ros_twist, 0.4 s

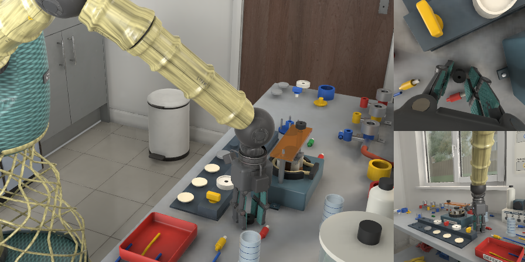R 787 -461 20, 0 0 -100, 90 43 0, 36. Camera 680 -1482 747, -1 90 -45, 100 2 1

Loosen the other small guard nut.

twist: {linear: {x: 0.000, y: 0.001, z: 0.033}, angular: {x: 0.00, y: -0.01, z: -0.03}}
gripper: {position: 0.036}
